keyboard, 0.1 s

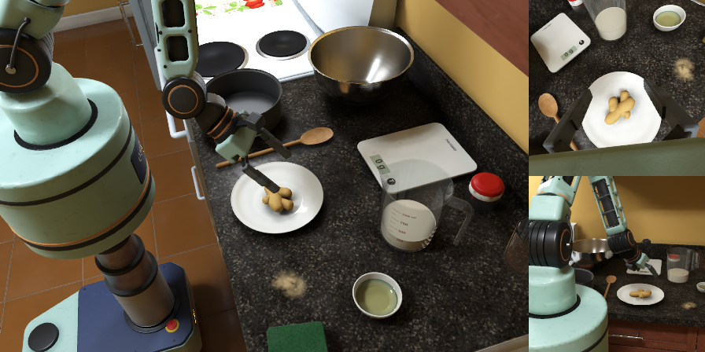R -23 622 582, 67 72 -18, -29 3 -96, 80. Camera 743, -6 74 67, 100 8 0

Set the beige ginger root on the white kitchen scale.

> a4 f10 w2
